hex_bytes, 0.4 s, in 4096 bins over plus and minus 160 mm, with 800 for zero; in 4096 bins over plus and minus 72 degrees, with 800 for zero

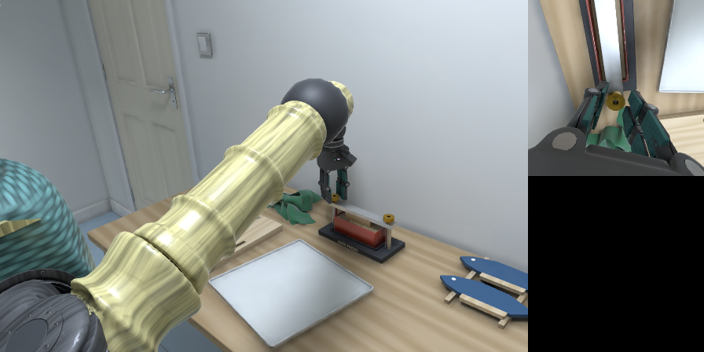R 155 602 1189, 0 100 -1, -95 0 -31, 36. Base. Camera 730, -4 41 91, 100 9 0

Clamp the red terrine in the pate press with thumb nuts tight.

80580080080480261AAE6800800800
